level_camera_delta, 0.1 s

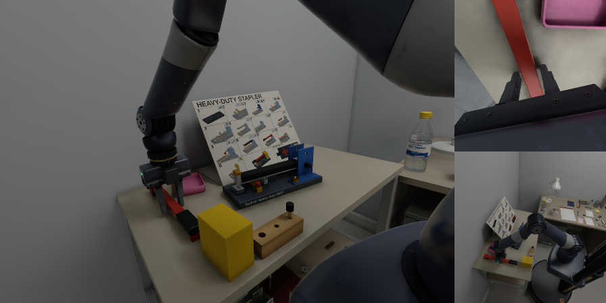R -167 293 482, 0 100 0, 82 0 58, 37. Camera 318, -2 31 95, 100 8 0

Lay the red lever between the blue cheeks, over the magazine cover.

R500499500500499501465
